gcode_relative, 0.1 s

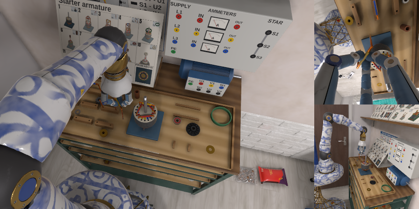R 425 13 208, -3 4 -100, 69 -72 -4, 0, tips 0 -13 145, 5 2 146, -6 2 145. Base. Camera 120 -158 797, 48 7 -87, 22 -97 4

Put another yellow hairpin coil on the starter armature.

G91 G1 X4.5 Y-15.9 Z-0.1 A0.0 B0.2 C-3.2 S4.3
